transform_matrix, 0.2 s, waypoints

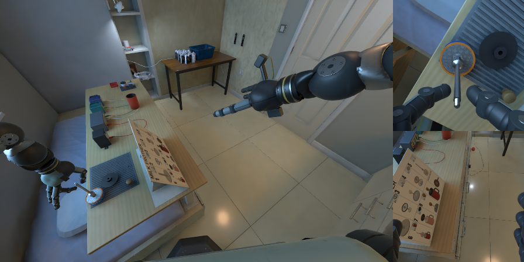R 480 -168 499, 64 44 -63, 57 -82 0, 126, tips 0 -75 145, 23 74 147, 0 74 147, -23 74 147. L 423 482 170, 0 0 -100, 81 -59 0, 17, tips 0 18 144, 23 -89 140, 0 -16 146, -23 -88 140. Base. Camera 134 -8 739, 70 -7 -71, -10 -99 0
right matrix: 0.515 0.568 0.642 0.480 0.359 -0.823 0.441 -0.168 0.779 0.004 -0.627 0.499; gripper: 0.126; thumb: 0.000 -0.075 0.145; index: 0.023 0.074 0.147; middle: 0.000 0.074 0.147; ring: -0.023 0.074 0.147
left matrix: 0.585 0.811 0.002 0.423 0.811 -0.585 -0.001 0.482 0.000 0.002 -1.000 0.170; gripper: 0.017; thumb: 0.000 0.018 0.144; index: 0.023 -0.089 0.140; middle: 0.000 -0.016 0.146; ring: -0.023 -0.088 0.140
base: 0.000 0.000 0.000

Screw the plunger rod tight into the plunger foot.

right matrix: 0.515 0.568 0.642 0.480 0.358 -0.823 0.441 -0.168 0.779 0.003 -0.627 0.498
left matrix: 0.171 0.985 0.002 0.423 0.985 -0.171 -0.002 0.482 -0.002 0.002 -1.000 0.170; gripper: 0.019; thumb: 0.000 0.020 0.145; index: 0.023 -0.099 0.132; middle: 0.000 -0.017 0.146; ring: -0.023 -0.100 0.131
